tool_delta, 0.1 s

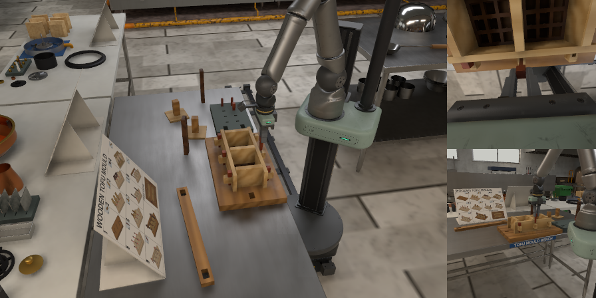R 147 817 1137, 1 100 0, -17 0 99, 15. Base. Camera 969, 0 61 79, 100 1 0

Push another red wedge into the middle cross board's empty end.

R502500504500500500485 B500500500
